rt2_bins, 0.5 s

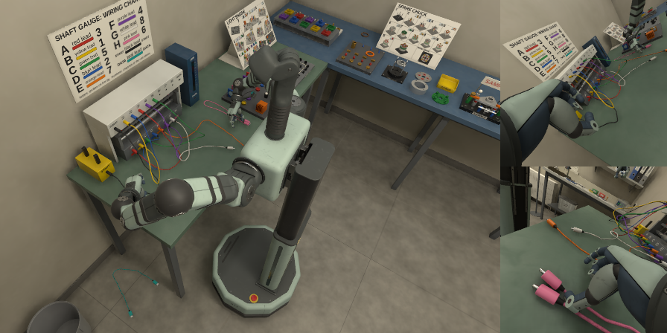R 378 -373 872, -40 15 -91, 14 98 10, 42, tips 13 2 99, 13 76 100, 5 37 63, -9 34 55. L 393 300 1102, 5 -41 -91, -67 66 -34, 14, tips 14 -21 90, 14 -58 91, 6 -37 62, -8 -34 55. Base. Camera -178 748 2106, 23 -57 -79, -88 -47 8

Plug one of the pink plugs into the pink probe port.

0 115 146 128 128 128 128 123 128 128 128 128 128 128 128 128 128 128 128 128 128 128 128 128 128 128 213 128 128 128 128 128 128 128 128 128 128 128 128 128 128 128
